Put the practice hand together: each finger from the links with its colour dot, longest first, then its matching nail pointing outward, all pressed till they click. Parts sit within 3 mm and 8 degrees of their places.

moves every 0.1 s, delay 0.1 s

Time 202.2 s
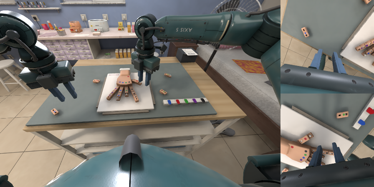C545 R504573338500600500573500431030e575514311 L434568311500600500592500538030e376523264 E496545

hold
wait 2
R514501506500487500500 L493504499500518500500
R529503512500474500500 L486509499500536500500
R536504515500465500500 L484510498500542500500
R536505515501461500500 L486509498500543500500
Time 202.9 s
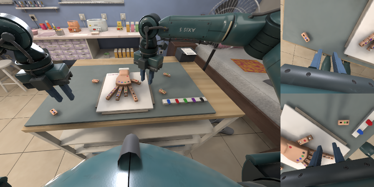C545 R510573341500600499584500446030e579516311 L430570310501600500599499514030e374525262 E496545

R533504514501459500500 L487508499500543501500
R532504514500458500500 L488507499500543501500e496503491
R530503513500458499500 L488507499500542500500
R530503513501458499500 L488507499500543500500
R529503512501458500500 L489507499500543500500
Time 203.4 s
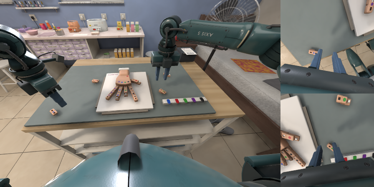C545 R528575348500600499598500519030e591522308 L423574309500600500579500439030e371529256 E496545

R530504512500458500500 L489507499500543501500
R530503513500458500500e513503493 L488507499500543501500
R531504514501458500500 L488507498500542500500
R533504514501458500500 L488507498500543500500
R534506514500460500500 L487508499500543500500
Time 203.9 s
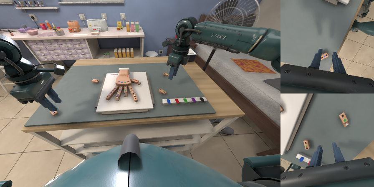C545 R544577356500600500556500583030e599525304 L417578308500600500511500401030e369532251 E496545

R527512512500466500500 L485509499500542500500e497501488
R519517508501474500500 L484510499500539501500
R510512504501486499500 L490506499500525501500
R503504501500495500500
R499500500500499500500
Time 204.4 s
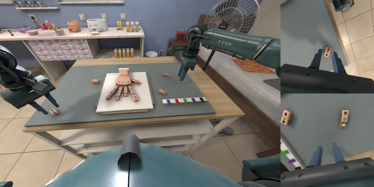C545 R556583361500600500505500600030e603529302 L410583308500600500445500416030e368534246 E496545

L500500500500500500500
R500500500
R499500502500501500500
R490500512500504500500
R480500523500508500500
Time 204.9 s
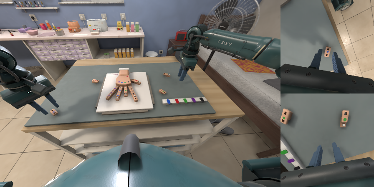C545 R556583361500600500505500600030e603529302 L410583308500600500444500417030e368534246 E496545

R473500531500513500500
R471500535500516500500
R474500531500513500500
R479500524500509500500
R489500513
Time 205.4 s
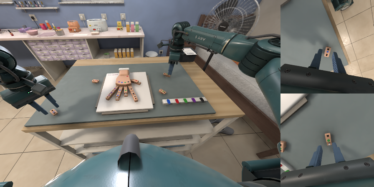C545 R543583377500600500526500597030e582530312 L410583308500600500444500417030e368534246 E496545

hold
R501500501
hold
hold
R498504497
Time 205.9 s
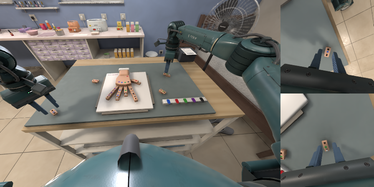C545 R540583380500600500530500596030e577530314 L410583308500600500444500417030e368534246 E496545

R497508494500501500500
R498512496
R499513499
R500510500
hold
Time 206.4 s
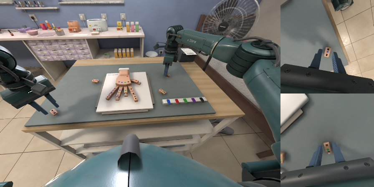C545 R539587379500600500530500595030e578532314 L410583308500600500444500417030e368534246 E496545

hold
hold
R500499500500500500470
hold
hold
hold
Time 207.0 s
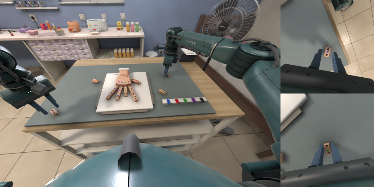C545 R539588379500600500530500595018e578532314 L410583308500600500444500417030e368534246 E496545

hold
hold
R500495500
R500486500
R497476498500502500500
R492470494500506500500
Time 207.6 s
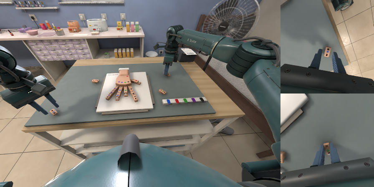C545 R539585379500600500530500595016e578531314 L410583308500600500444500417030e368534246 E496545

R482471485500511500500
R470478474500517500500
R461486466500522500500e500486498
R456494463499524500500
R455499461499526500500
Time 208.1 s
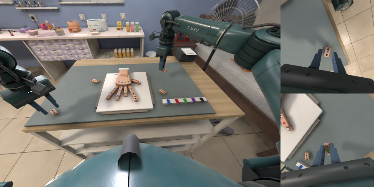C545 R527573368500600501553499585016e579523313 L410583308500600500444500417030e368534246 E496545

R454501461499527501500
R455500461500528501500
R455500461499527500500
R456499462499526500500
R456500463500524500500
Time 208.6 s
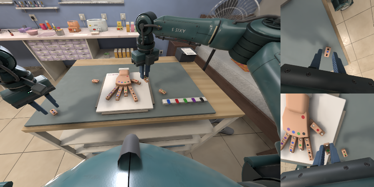C545 R503572346500600500587499549016e571520314 L410582308500600500444500417030e368534246 E496545

R461502467500520501500
R469506474499515501500
R480511483499510500500
R489515490500507500500
R496512496500504500500
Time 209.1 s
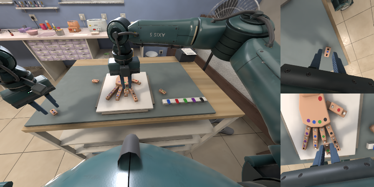C545 R485575331500600500598500518016e559518314 L410583308500600500444500417030e368534246 E496545

R499506500
hold
R500500500
hold
R500501500
R500504499
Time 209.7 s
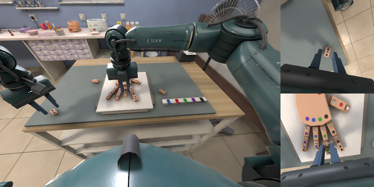C545 R484578329500600500599500515016e558520315 L410583308500600500444500417030e368534246 E496545

R499507498
R500507499
R500507500
R500508500
R500507500
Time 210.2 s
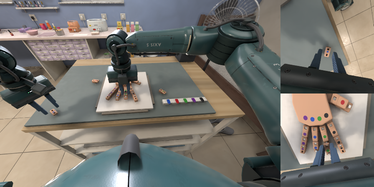C545 R484582329500600500599500515016e558521315 L410583308500600500444500417030e368534246 E496545

R500505500
R500503501
R500502501
R500503501
R500503500
